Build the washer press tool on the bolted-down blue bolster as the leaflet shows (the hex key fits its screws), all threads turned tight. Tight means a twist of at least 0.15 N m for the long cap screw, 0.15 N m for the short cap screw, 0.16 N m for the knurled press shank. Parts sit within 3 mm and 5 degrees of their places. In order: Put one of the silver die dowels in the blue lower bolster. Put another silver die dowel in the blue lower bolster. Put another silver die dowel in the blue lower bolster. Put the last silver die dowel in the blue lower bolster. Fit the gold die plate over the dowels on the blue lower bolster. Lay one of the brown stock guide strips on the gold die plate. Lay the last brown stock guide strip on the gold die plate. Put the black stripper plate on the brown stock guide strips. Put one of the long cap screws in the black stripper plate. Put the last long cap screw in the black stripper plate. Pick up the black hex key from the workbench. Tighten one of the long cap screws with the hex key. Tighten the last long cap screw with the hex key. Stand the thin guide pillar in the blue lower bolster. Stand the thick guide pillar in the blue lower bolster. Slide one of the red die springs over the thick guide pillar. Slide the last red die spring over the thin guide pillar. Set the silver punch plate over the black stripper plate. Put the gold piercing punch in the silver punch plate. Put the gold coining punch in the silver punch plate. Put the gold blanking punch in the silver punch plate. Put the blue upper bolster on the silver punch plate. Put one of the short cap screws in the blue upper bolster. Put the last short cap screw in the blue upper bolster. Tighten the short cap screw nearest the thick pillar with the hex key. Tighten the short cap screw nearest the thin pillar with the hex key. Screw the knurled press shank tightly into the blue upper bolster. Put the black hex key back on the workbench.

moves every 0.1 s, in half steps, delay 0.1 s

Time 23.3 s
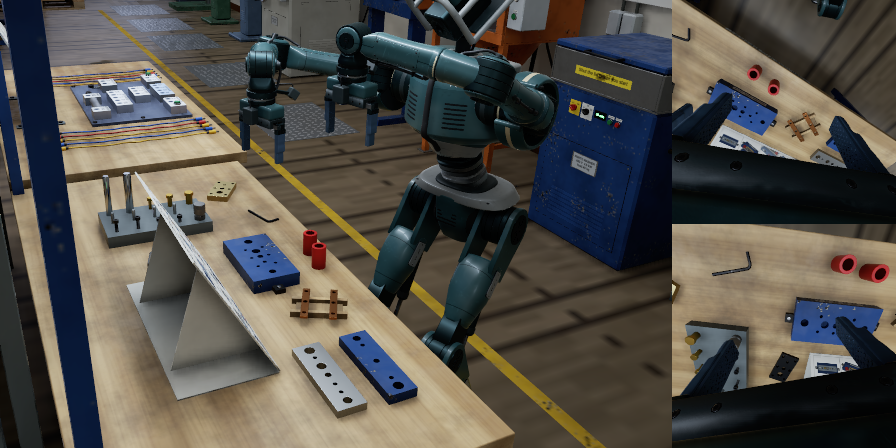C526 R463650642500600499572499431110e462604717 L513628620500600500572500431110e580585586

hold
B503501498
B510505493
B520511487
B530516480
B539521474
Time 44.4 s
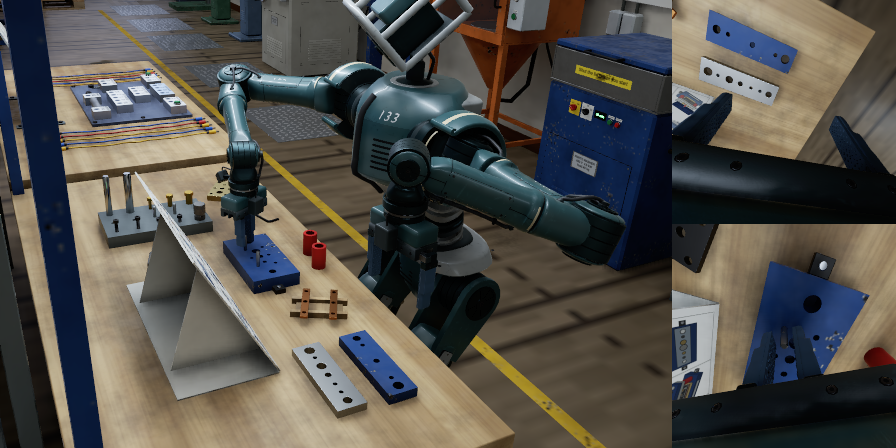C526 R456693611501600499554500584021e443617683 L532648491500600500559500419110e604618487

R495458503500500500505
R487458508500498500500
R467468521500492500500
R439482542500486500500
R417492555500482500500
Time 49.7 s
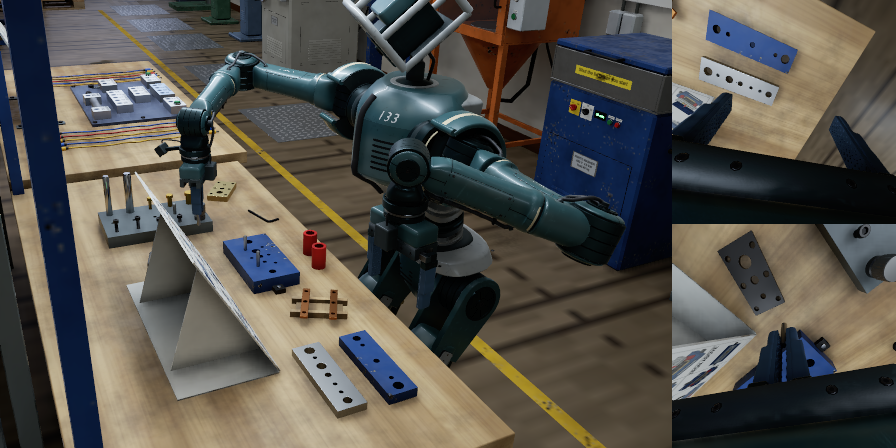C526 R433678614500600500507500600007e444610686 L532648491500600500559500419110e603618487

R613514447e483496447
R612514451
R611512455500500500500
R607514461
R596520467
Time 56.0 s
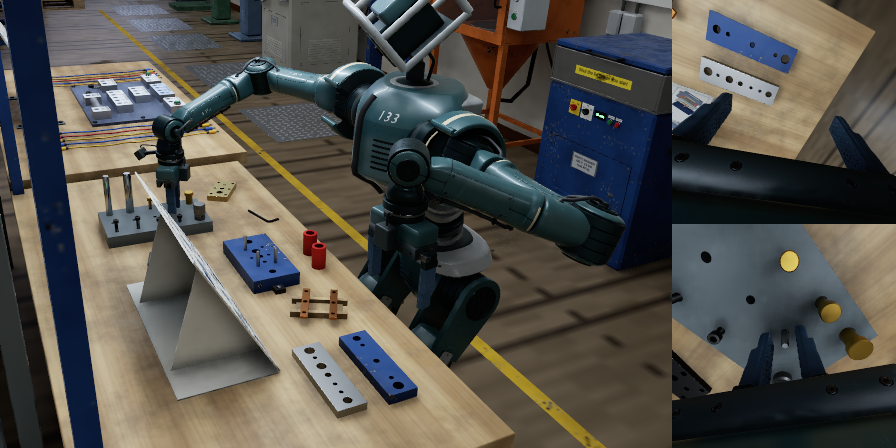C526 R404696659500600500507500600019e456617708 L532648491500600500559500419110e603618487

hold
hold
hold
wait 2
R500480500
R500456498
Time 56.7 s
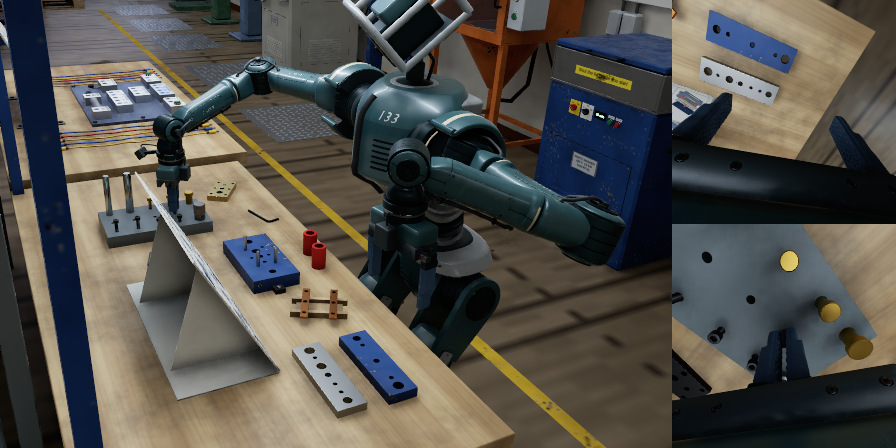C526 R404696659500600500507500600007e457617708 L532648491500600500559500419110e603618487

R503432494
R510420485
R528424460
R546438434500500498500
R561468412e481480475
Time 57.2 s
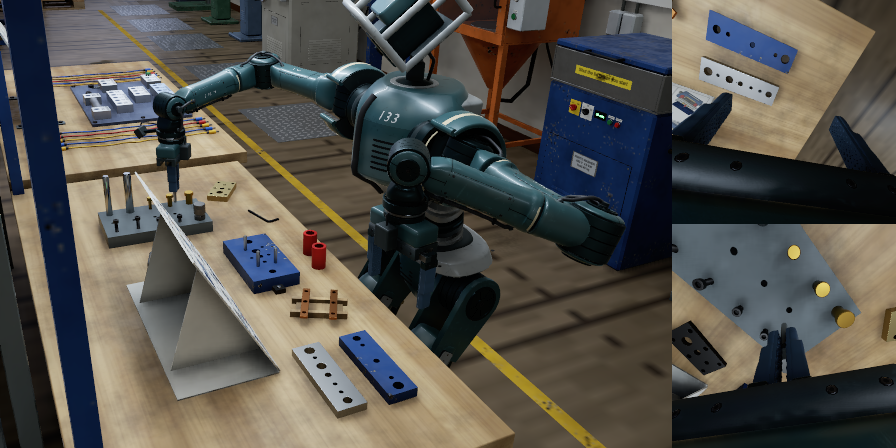C526 R407678653499600500507500600007e457613709 L532648491500600500559500419110e603618487

R569496401
R582512405
R591518414
R601520428
R608518437
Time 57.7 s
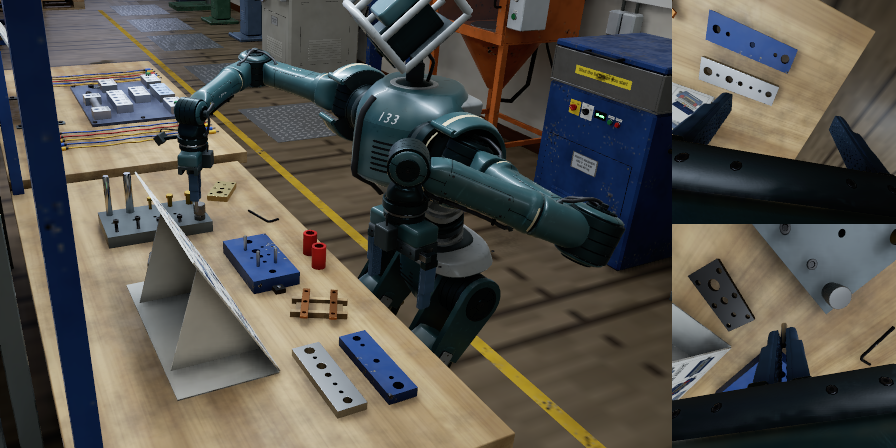C526 R428678629500600500507500600007e451611700 L532648491500600500559500419110e603619487

R617518448498498500500
R617518458
R612520468e480500459
R601524474500500498500
R569528482
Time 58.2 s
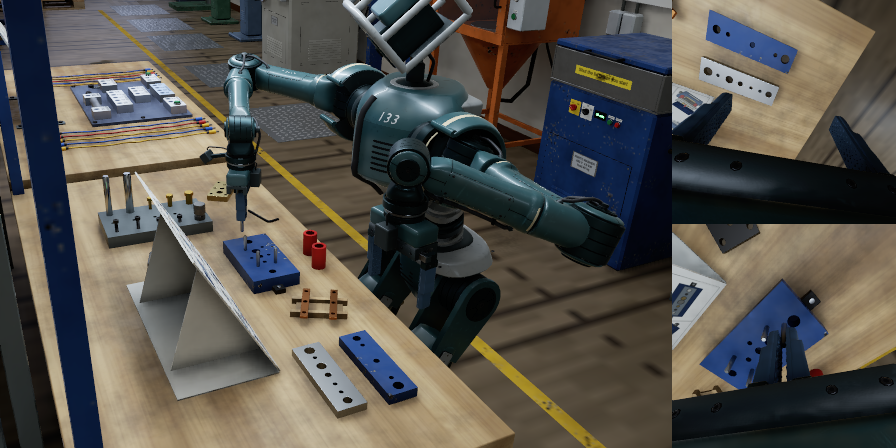C526 R459683618500600499505501600007e445612689 L532648491500600500559500419110e603619487

R538532491
R514522498
hold
hold
hold
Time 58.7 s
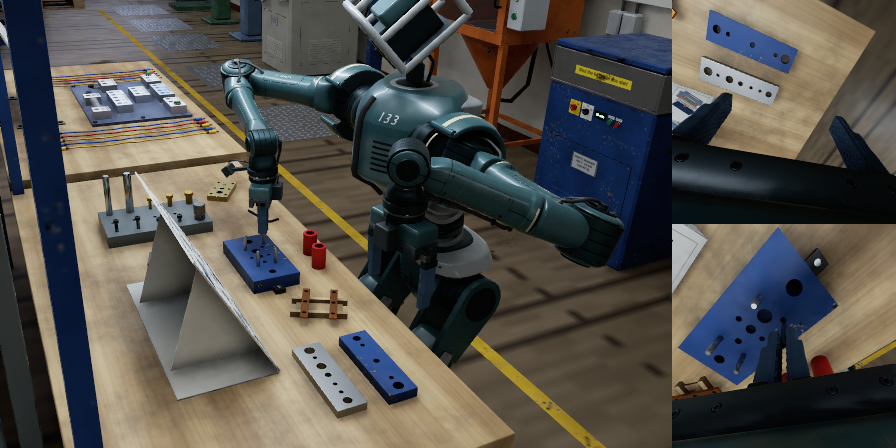C526 R466688616501600499506501600007e444614686 L532648491500600500559500419110e603619487

R496502499
R494506499
R496508499
R498508500500498500500
R500512500
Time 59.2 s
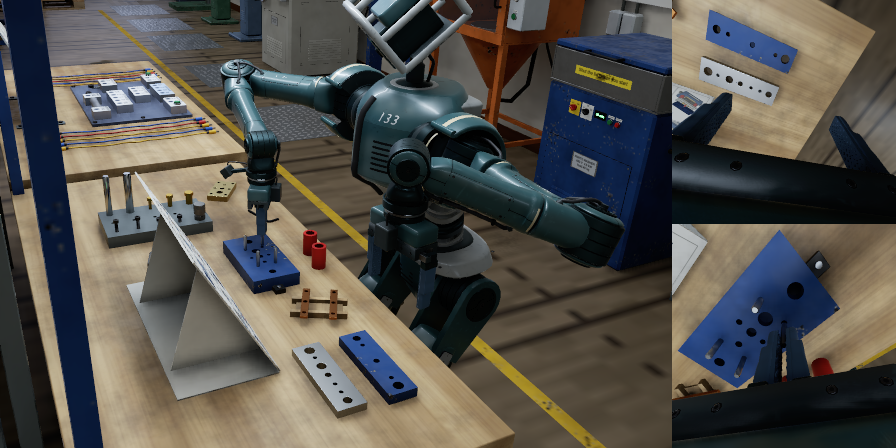C526 R465689616501600499505501600007e444615686 L532648491500600500559500419110e603619487

R500516500
R500518500
R500518500
R500510500
hold
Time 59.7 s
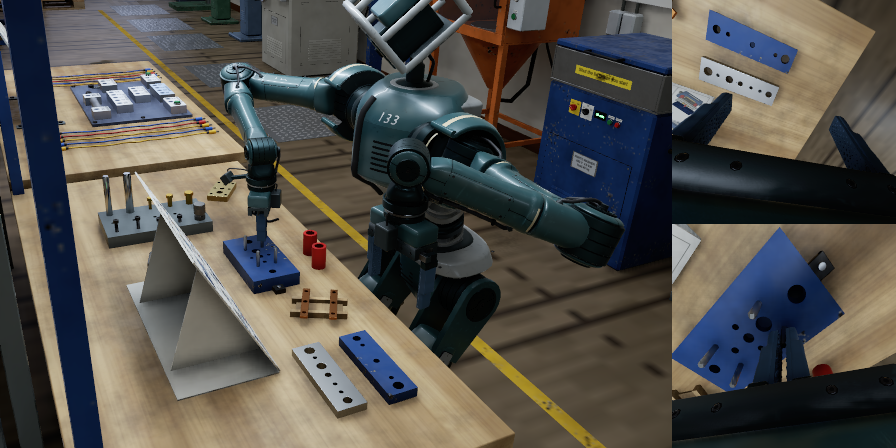C526 R465693616501600499505501600007e444617686 L532648491500600500559500419110e603619487

hold
R500504500500500500514
hold
hold
hold
R500488500
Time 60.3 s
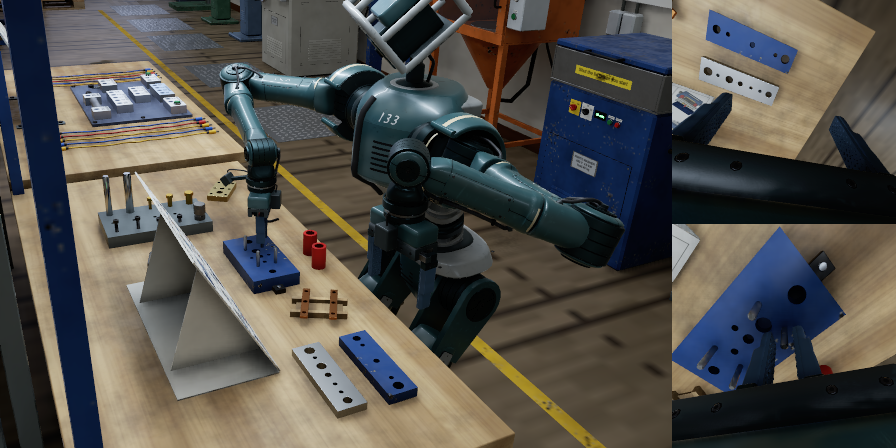C526 R465693616501600499505501600021e443617685 L532648491500600500559500419110e603619487

R500470500
R497448504500502500540
R496432514500508500540e512464526
R486432538500520500540e527466552
R474446571500534500540
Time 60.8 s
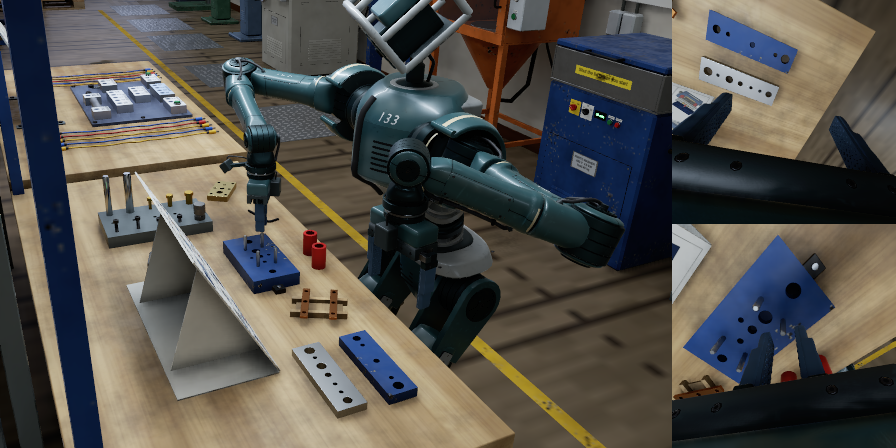C526 R465681618501600499509501600034e447611692 L532648491500600500559500419110e603618487

R462470598500546498540
R458492609500552498532
R455506613502554500500
R456518611502554500500
R456524611502556500500
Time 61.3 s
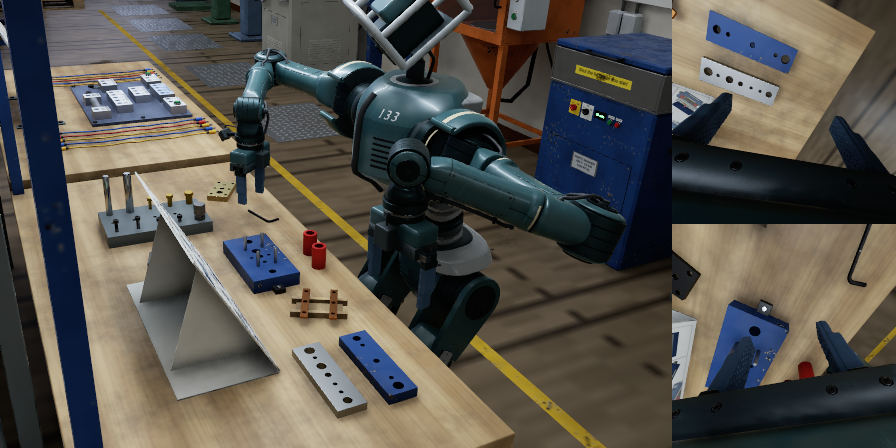C526 R454677644501600499550501587079e470615720 L532648491500600500559500419110e604617487

R455526613502556500500e595526558
R458526611502554500500e589526543
R456526611502554500500e576524533
R456524609500554500500
R456526611500554500500
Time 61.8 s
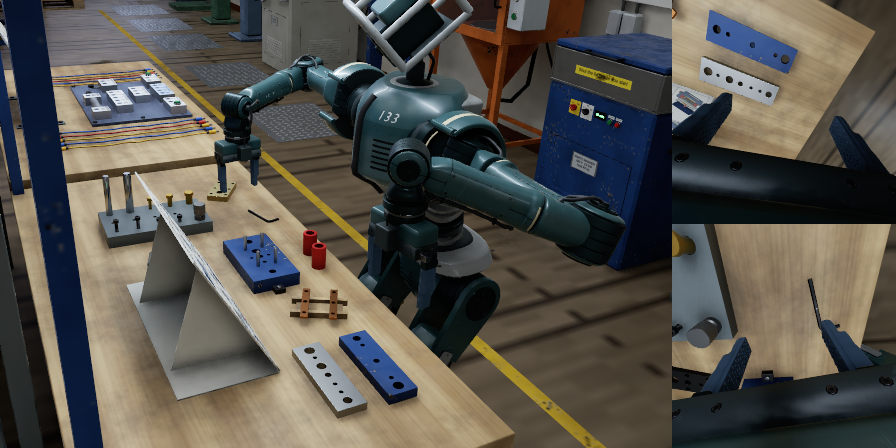C526 R442683673500600499586500551080e492621732 L532648491500600500559500419110e603618487

R456526611502554500500
R456526611502554500500
R456526607502552500500e518504505
R459528599502550500500e504506501
R467532576502538500500e498502500
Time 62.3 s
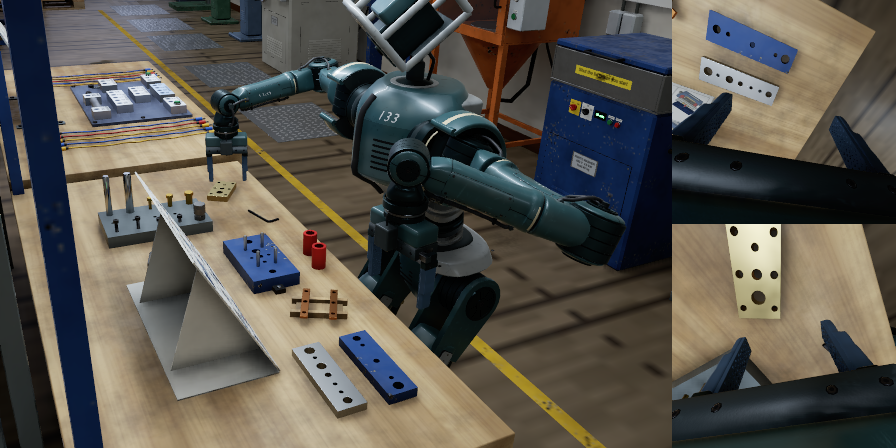C526 R431690702501600500600499505080e498622733 L532648491500600500559500419110e603618487

R479536546502522502500
R489528519502510502500
R497514506
R498502500500500500500
hold
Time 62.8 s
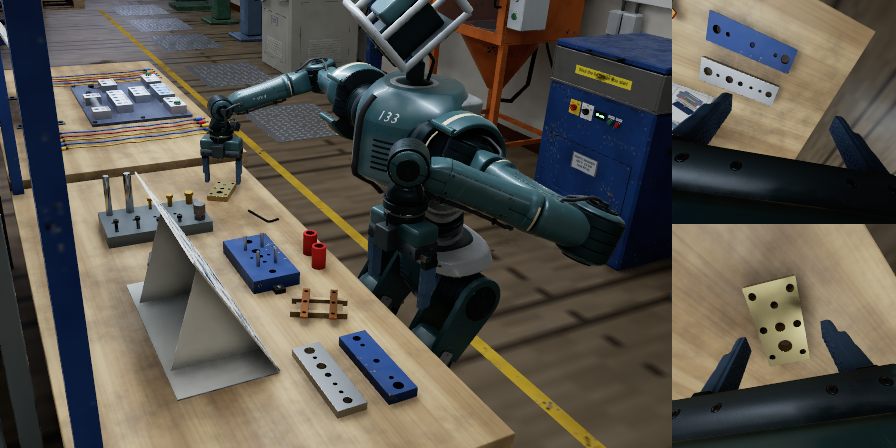C526 R427697711500600500599500490080e496622733 L532648491500600500559500419110e603618487

hold
R496516501
R493534503
R495542503
R498536502
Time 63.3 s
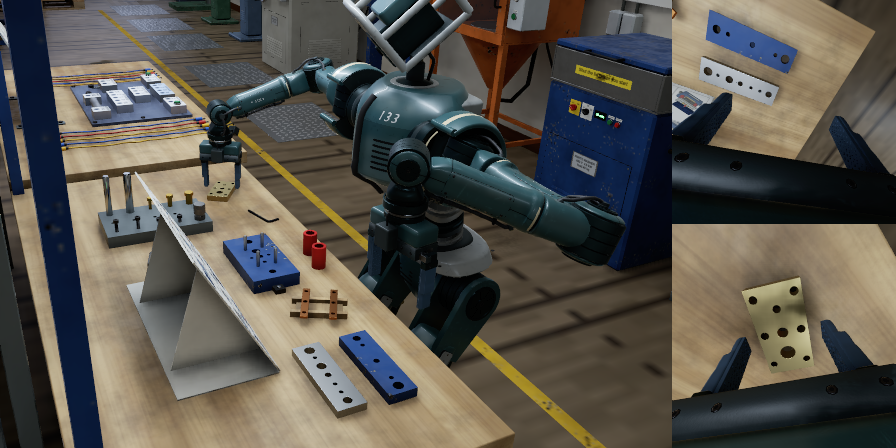C526 R426702712500600500600500490080e494621732 L532648491500600500559500419110e603618487

R500522500
hold
hold
R500500500500500500460
R500500500500500500460
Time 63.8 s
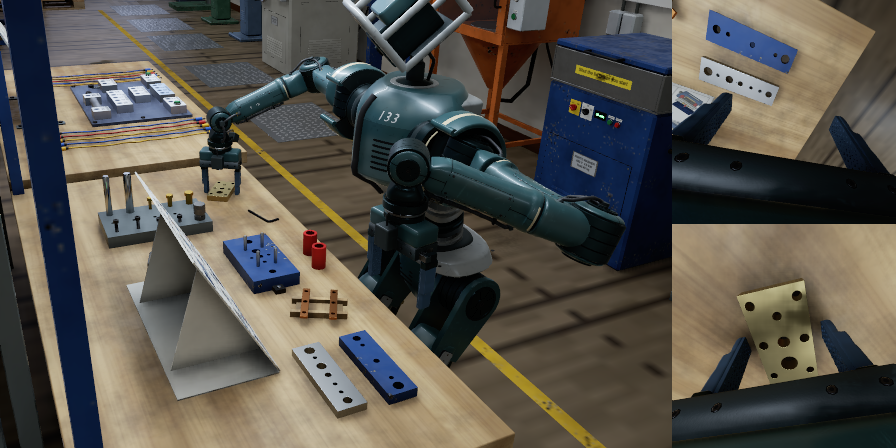C526 R426705712500600500600500490074e492621732 L532648491500600500559500419110e603618487

R500500500500500500460
R500500500500500500460
R500500500500500500460
R500500500500500500490
R500500500500500500490
R500500500500500500490
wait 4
R503482496500498500500
R504466488500490500500
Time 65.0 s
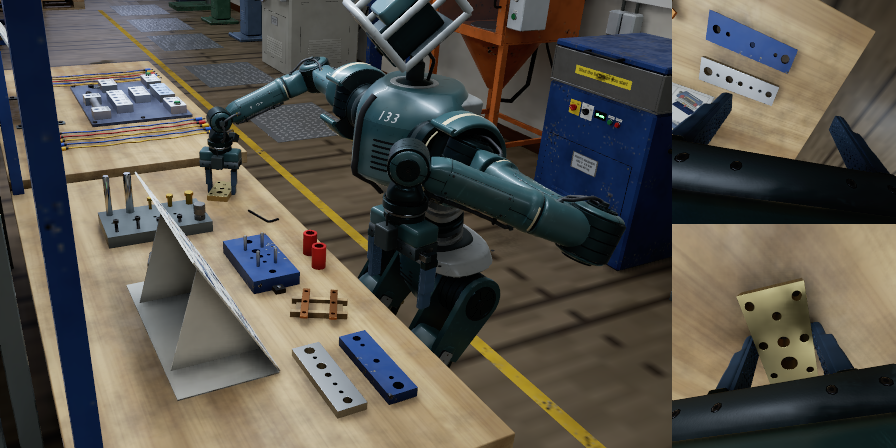C526 R426705712500600500600500490058e493621732 L532648491500600500559500419110e603618487

R511458465500466502500
R521460440500440502500e510506501
R527468427500428500500e504506501
R527474423498424500500e494504497
R527478423498424500500
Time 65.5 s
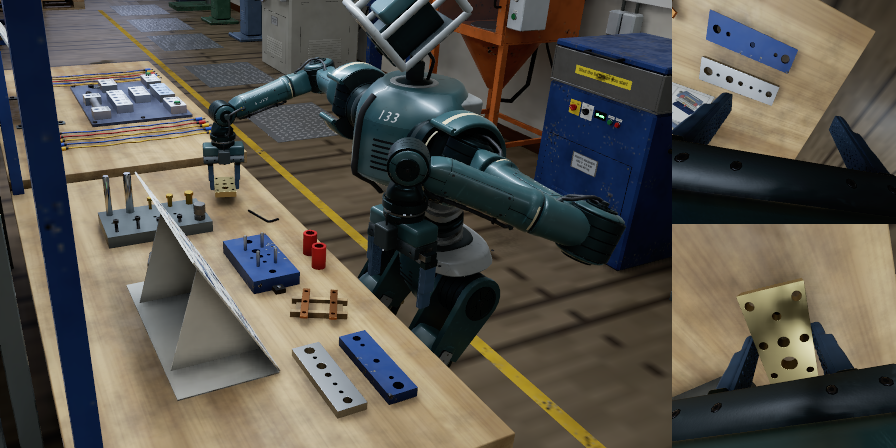C526 R431697699500600500594500534058e495622733 L532648491500600500559500419110e603618487

R527478423500424500500
R527478423500424500500
R528478421500424500500
R529478421500424500500
R529480423500424500500
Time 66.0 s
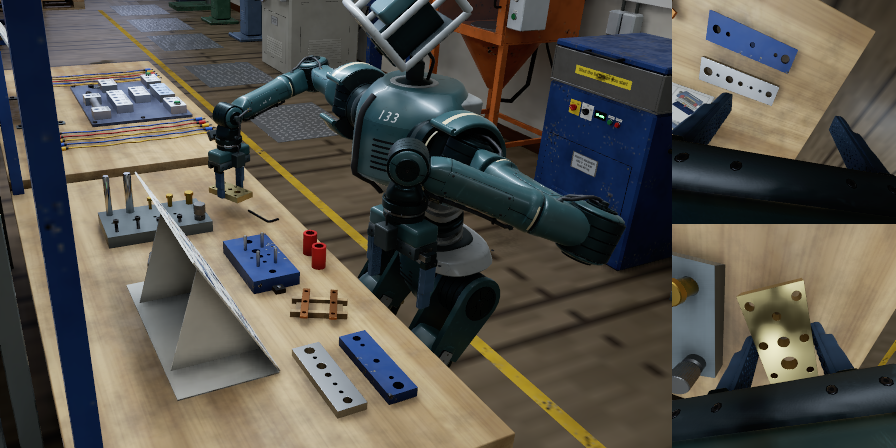C526 R438692678500600500550500587058e488620731 L532648491500600500559500419110e603618487

R527480423498424500500
R527478423498424500500
R527478423500424500500
R529478423500424500500
R529480421500424500500
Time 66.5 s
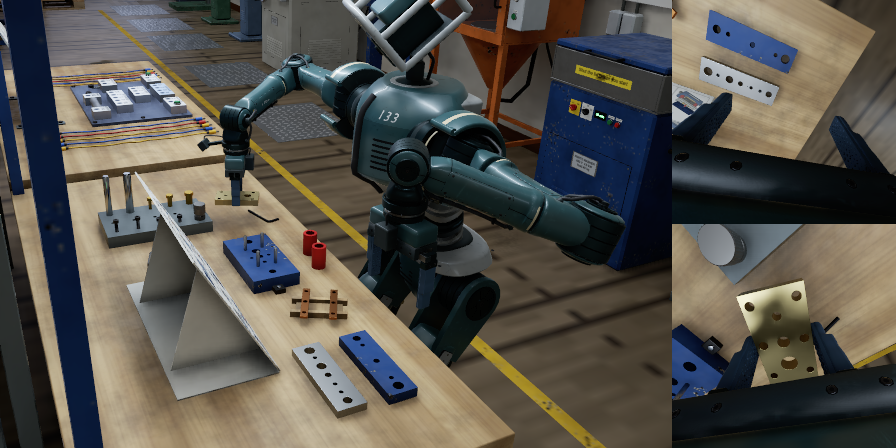C526 R446688658500600500481500598058e475618724 L532648491500600500559500419110e603618487

R528478421498424500500e436484454 Le500500498
R527478423498424500500e437478446
R527478425500424500500
R529480423500424500500
R527478423500424500500
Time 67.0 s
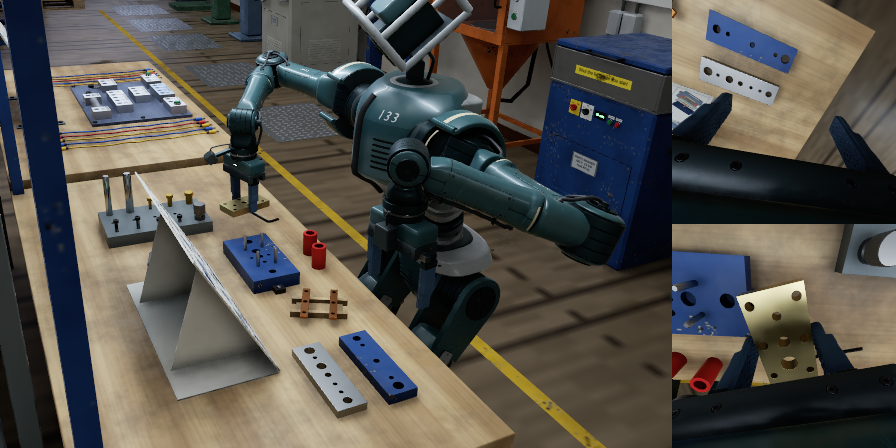C526 R453683638500600500422500562058e458613709 L532648491500600500559500419110e603618487

R527478423498424500500
R528478421498424500500e449476418
R528482421498424500500e454476411
R527486423500424500500e459482407
R527500425500426500500e464496410
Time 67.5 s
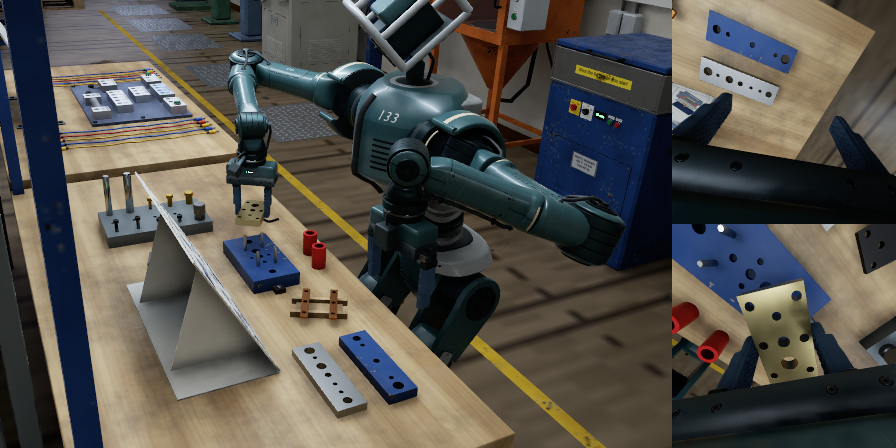C526 R461679617501600499400501497058e445608687 L532648491500600500559500419110e603618487

R526514431498430500500e474502411
R517526452498452500500e485510437
R507532477500476500500e491514466
R503522494e496512487
Re498504498
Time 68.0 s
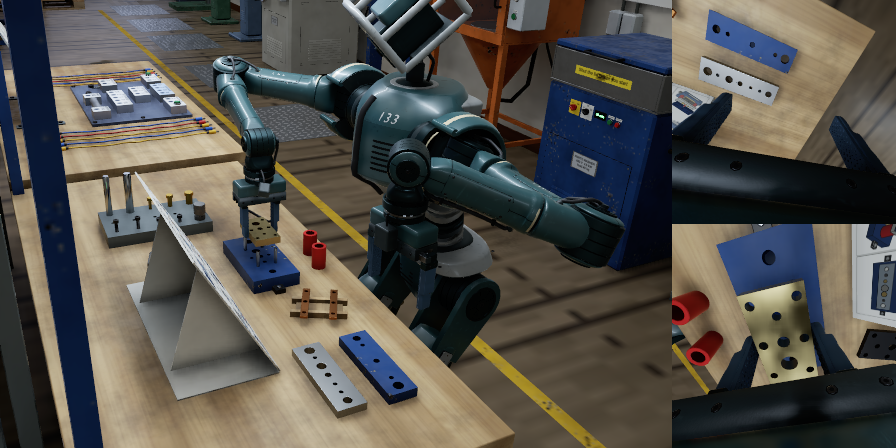C526 R466685604501600500411501454058e440611673 L532648491500600500559500419110e603618487

hold
hold
R500500500
R498502500498500500500
R498510500
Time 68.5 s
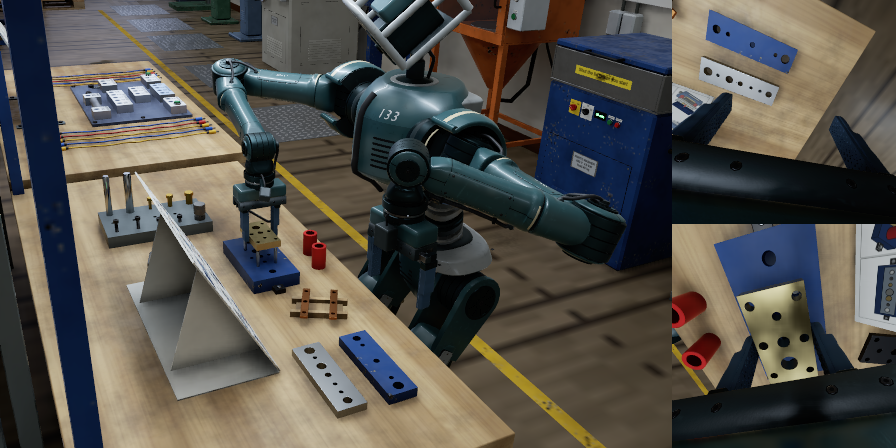C526 R466686604501600499411501455058e440612673 L532648491500600500559500419110e604617487

R500516502
hold
hold
hold
R500496500
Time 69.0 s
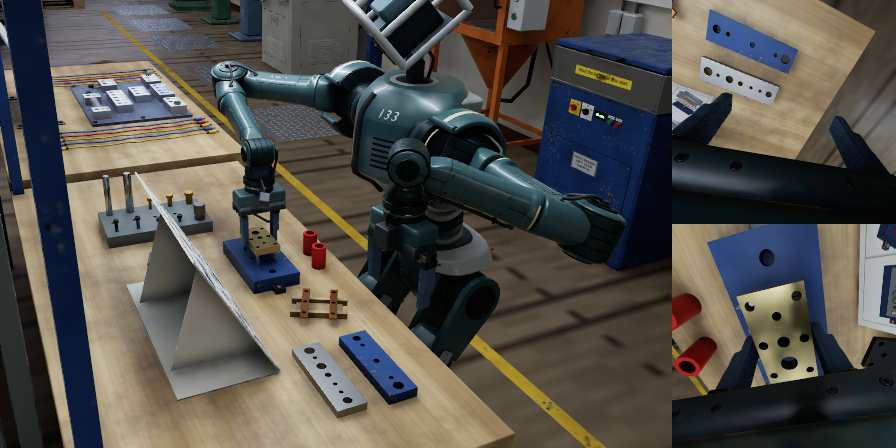C526 R465689604501600499411500455058e440613673 L532648491500600500559500419110e604617487

R500498500
R500508500
R500520500
R500526500
R500526500
R500522500
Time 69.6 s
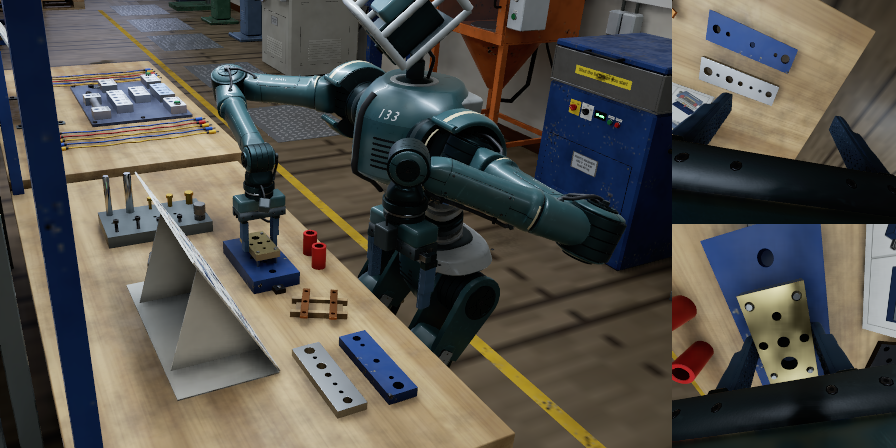C526 R465694604501600499411500455058e440616672 L532648491500600500559500419110e604617487

R500516500
R500508500
hold
hold
R500502500500500500513
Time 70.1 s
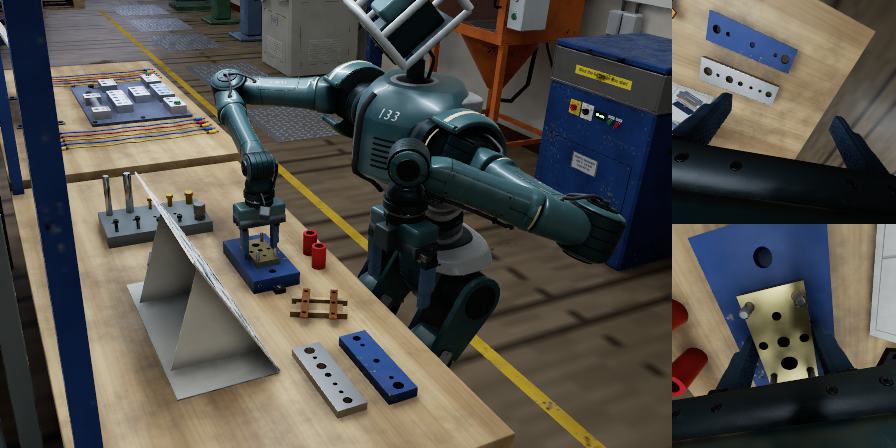C526 R466697604501600499411500455058e440618672 L532648491500600500559500419110e604617487

hold
hold
R500502500
R500490500
R500470500e500476500 Le500500498
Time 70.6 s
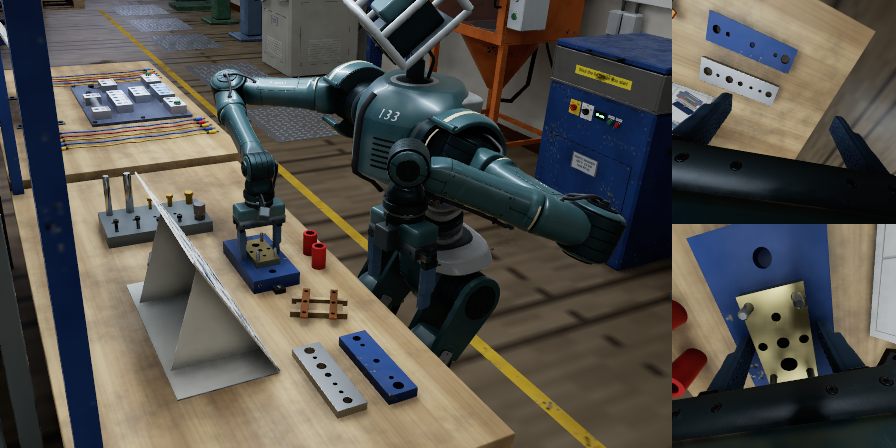C526 R465697604501600499411500455071e440618672 L532648491500600500559500419110e604617487

R501444494500494500465
R502422484500480500500
R501422466500458500500
R502444446502430500500
R502472432502412500500
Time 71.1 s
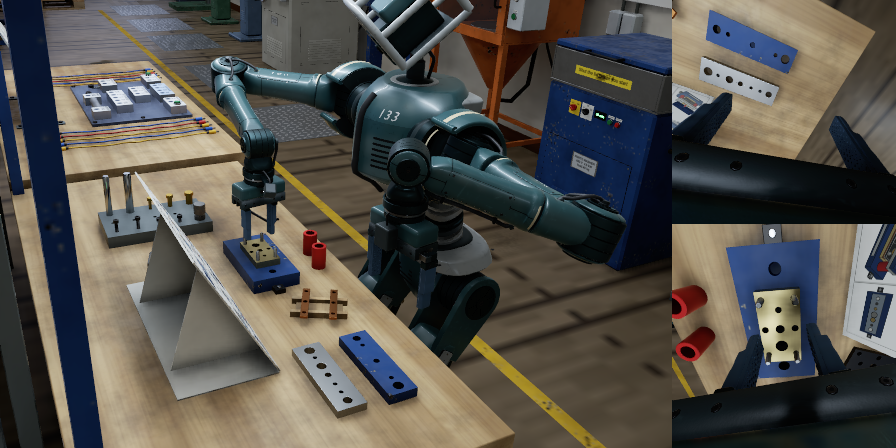C526 R466680598501600499428500430041e439608667 L532648491500600500559500419110e604617487

R500496427500406500500
R504510428500404500500e501502423
R512518431500404500500
R521518438500404502500
R530518446500406500500
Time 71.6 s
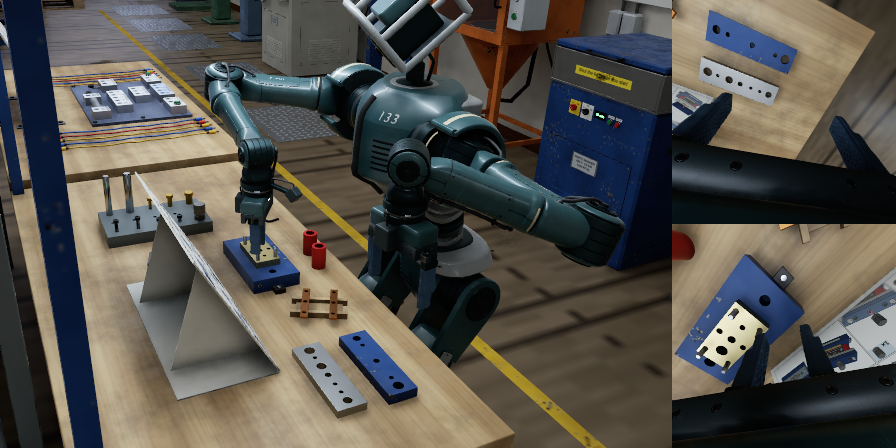C526 R468682579501600500507500400036e440610647 L532648491500600500559500419110e603618487

R537520451500406500500
R543520452500404500500
R551520457500404500500
R556518460500404500500e521506436
R560520464500406500500
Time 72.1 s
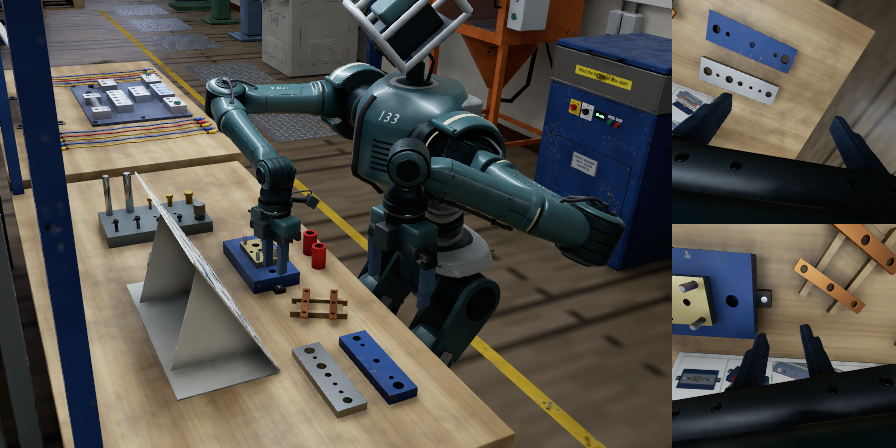C526 R480688567500600500580500441036e444613631 L532648491500600500559500419110e603618487

R562524464500406500500
R553530471500420500500
R535534481500446500500
R520530491500472500500
hold
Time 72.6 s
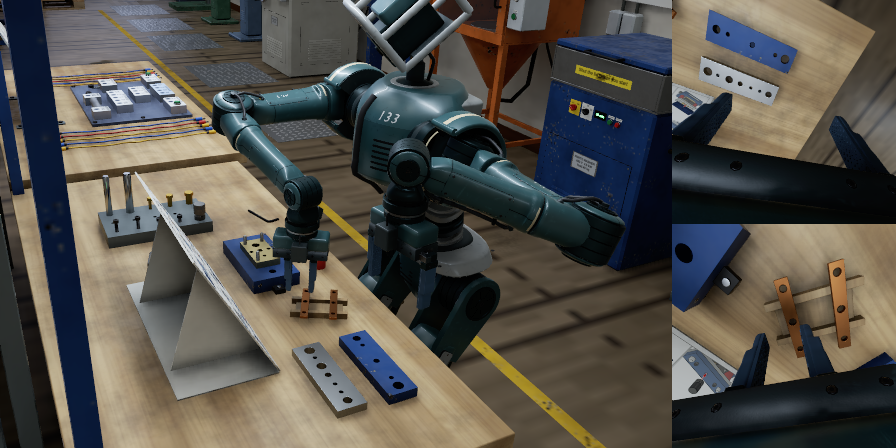C526 R492695561500600500600500497036e449618619 L532648491500600500559500419110e603618487

hold
hold
R500500500
R500502500
R508514501500498500500
R514526502
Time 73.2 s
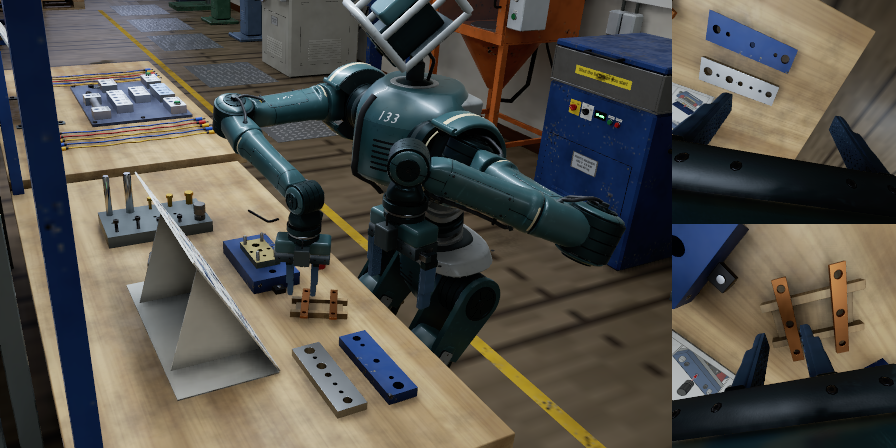C526 R493697561500600500600500498036e449619619 L532648491500600500559500419110e603618487

R510532501500498500500
R504530503
R500520502
R500506500
hold
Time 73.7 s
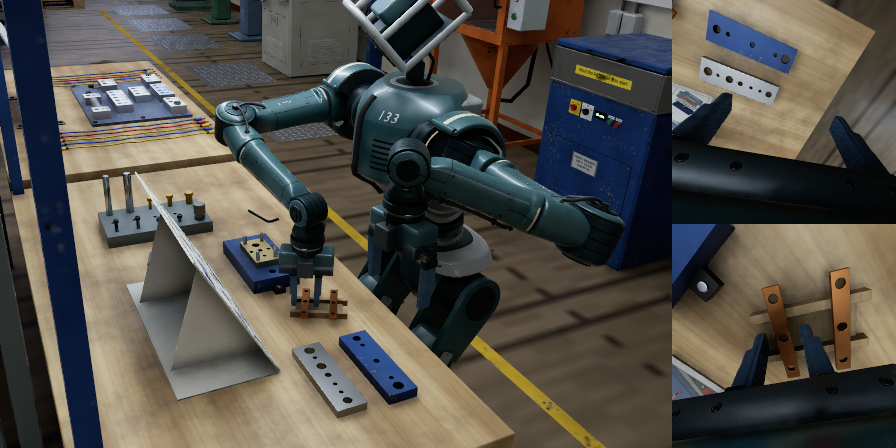C526 R494702561500600500600500499036e450622618 L532648491500600500559500419110e603618487

R500500500500500500464
hold
R500500500
hold
hold
hold
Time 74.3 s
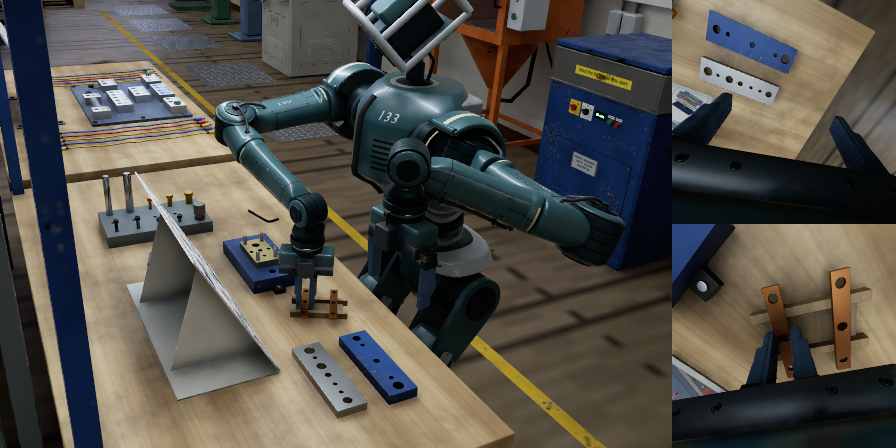C526 R494702561500600500600500499016e450622618 L532648491500600500559500419110e603618487

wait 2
R498482502500504500500
R495464507500514500500
R483458522500540500500
R471464536500568500500
R463468545498586500500
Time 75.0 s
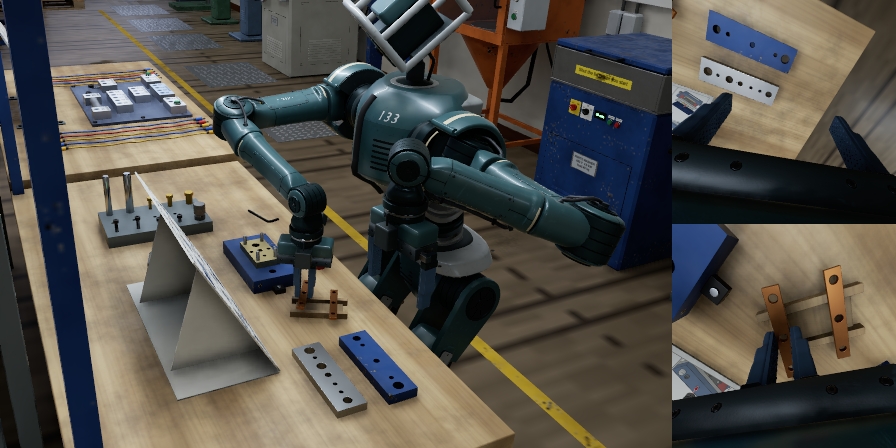C526 R492696565500600500598500479016e447618623 L532648491500600500559500419110e603618487

R463472547498590500500
R461476547500590500500
R461476547500590500500
R463476547500590500500
R463476547500590500500
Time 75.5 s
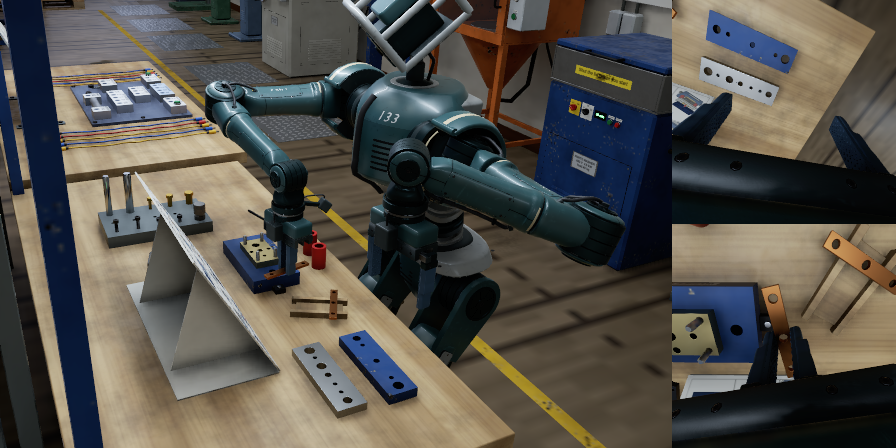C526 R481689577500600499551499414016e441615640 L532648491500600500559500419110e603618487

R463476547500588500500e489482563
R463476549500588500500e493480564
R463478549500590500500e494484570
R461478547500590500500e499486566
R461480547500590500500
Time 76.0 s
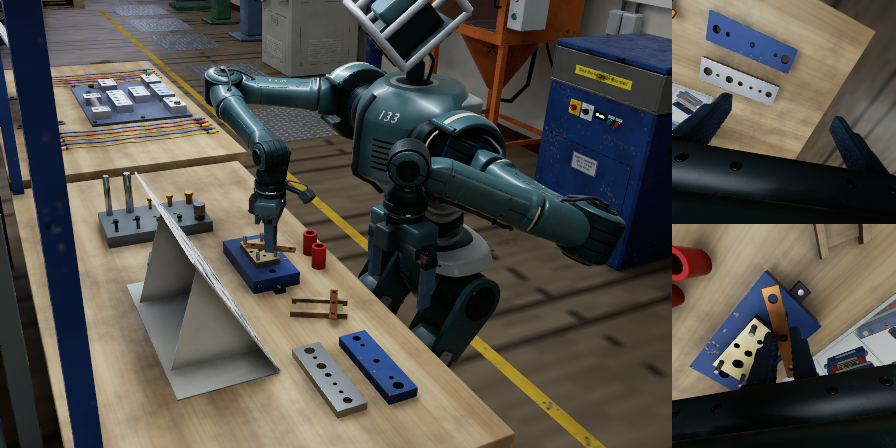C526 R471683590500600499472500404016e439610658 L532648491500600500559500419110e603619487

R463484547500590500500
R465498546500586500500
R468512540500578500500
R478528527500554500500
R488536514500526500500
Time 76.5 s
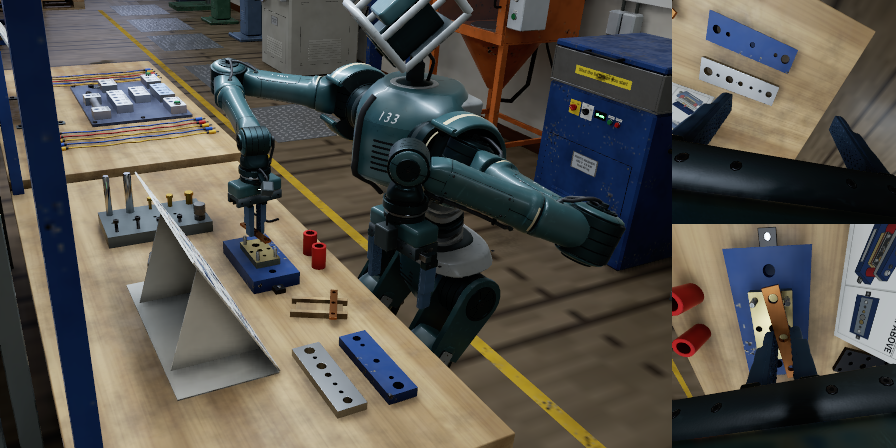C526 R462682601501600499414500449016e440612672 L532648491500600500559500419110e603618487

R495526503500508500500
hold
hold
hold
R498502502
R497504504
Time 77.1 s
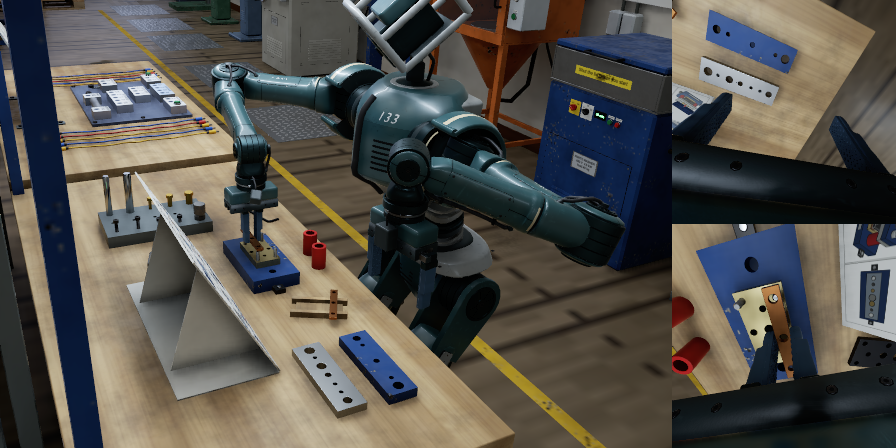C526 R461686602501600499411500455016e440614673 L532648491500600500559500419110e603618487

R498506502
R500508500
R500512500
R500514500
R500510500
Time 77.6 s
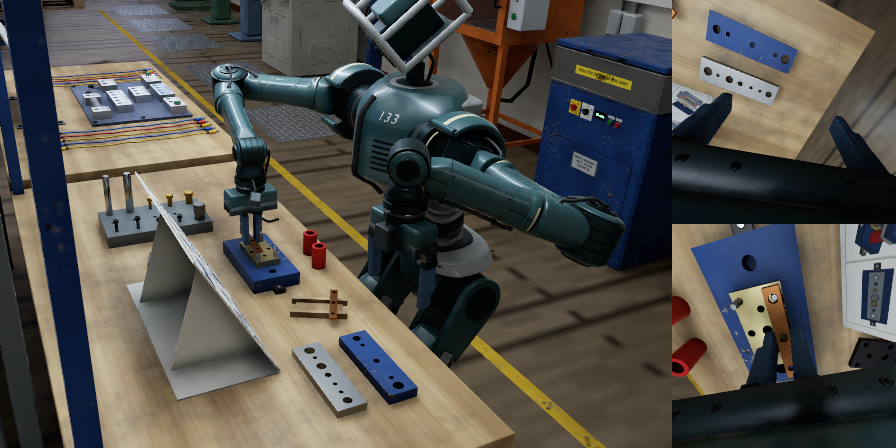C526 R461689602501600499411500455016e440615673 L532648491500600500559500419110e603618487

hold
hold
hold
R500510500
R500520500
R500522500
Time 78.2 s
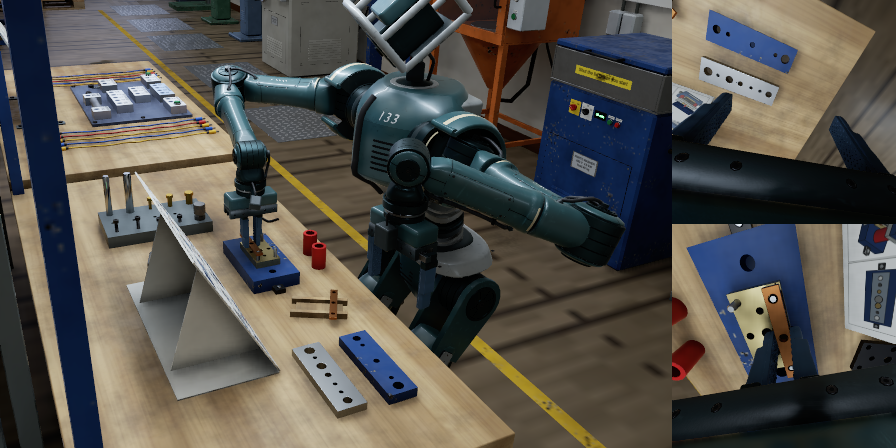C526 R461691602501600499411500455016e440617672 L532648491500600500559500419110e603618487

R500518500
R500510500
Re499494496
hold
hold
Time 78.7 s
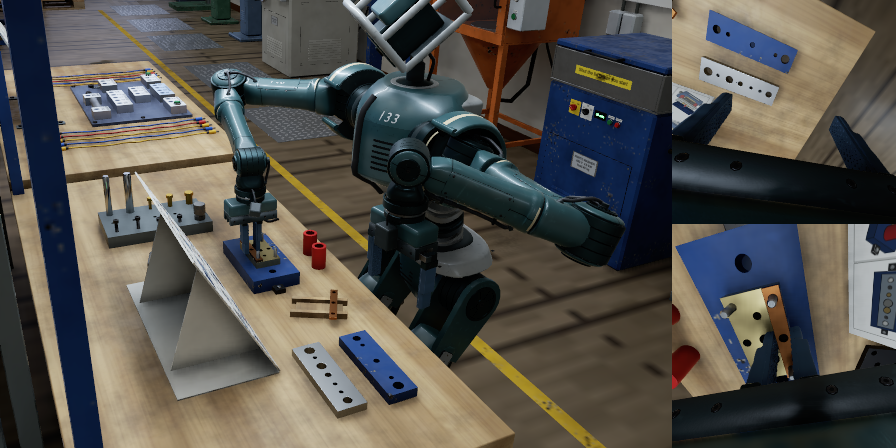C526 R461694602501600499411500455016e440617672 L532648491500600500559500419110e603618487

R500504500500500500513
hold
hold
hold
R504500503
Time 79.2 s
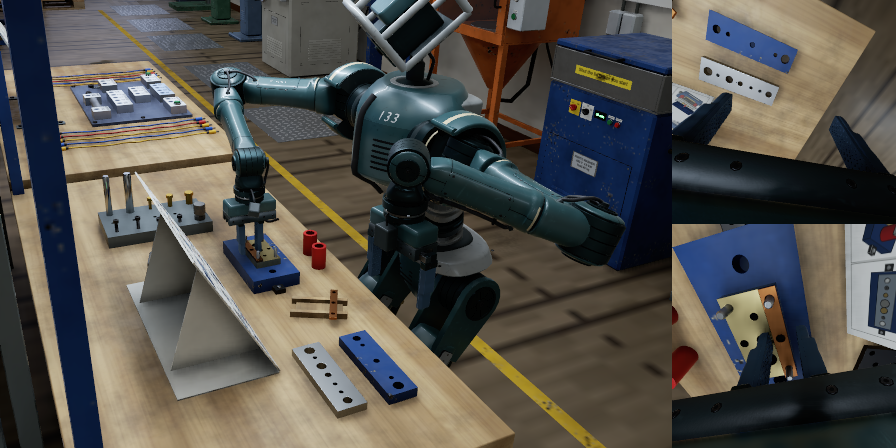C526 R460694602500600499411500455028e440617672 L532648491500600500559500419110e603618487

R506482503
R506460499500494500507
R516440484500474500500
R530436472502450500500
R544452460502428500500
